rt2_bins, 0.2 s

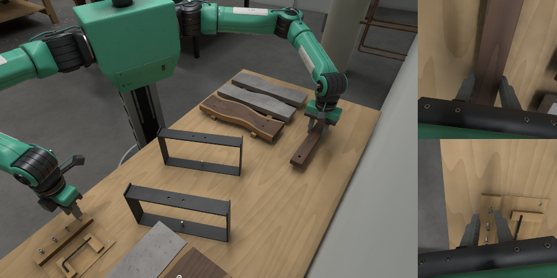R 506 -410 818, 0 0 -100, 81 59 0, 26. L 650 446 793, 0 0 -100, -93 -36 0, 39. Base. Camera 1068 -246 1471, -63 34 -69, 52 85 -5

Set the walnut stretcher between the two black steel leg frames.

0 128 128 128 128 128 128 194 128 128 136 128 128 128 254 128 128 128
